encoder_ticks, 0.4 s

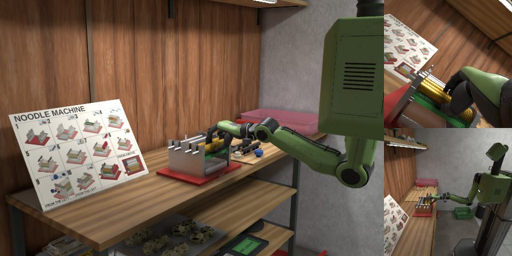R joints 1 15 112 -37 15, 585 -236 114, 64 -5 -77, 76 -5 64, 27, tips 14 24 125, 24 66 126, 6 66 126, -10 43 56. Torso joints 699. Base. Camera -124 869 469, 57 -79 -22, -81 -59 0
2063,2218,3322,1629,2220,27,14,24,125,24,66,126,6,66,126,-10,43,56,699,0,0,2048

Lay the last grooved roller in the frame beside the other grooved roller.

2063,2217,3323,1627,2219,38,14,19,125,24,73,126,6,73,126,-10,43,58,699,0,0,2048
